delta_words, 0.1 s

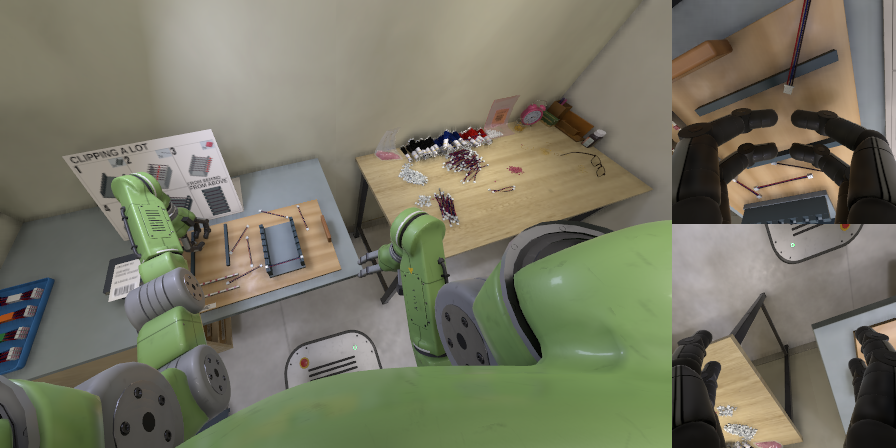R 149 604 228, 0 99 10, -100 0 3, 126, tips 18 -79 144, 18 78 144, -18 78 144, -18 -78 144. L -454 670 350, 12 99 -4, 11 3 99, 11, tips 18 13 131, 18 -14 131, -18 -13 130, -18 14 131. Base. Camera 717, 0 85 53, 100 0 0

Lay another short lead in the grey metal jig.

R right 0t500500500i500500500m500500500r500500500 L left 51 down 6 away 14 tipaway 1 cw 6 tipright 1 open 1t500500500i500500500m500500500r500500500
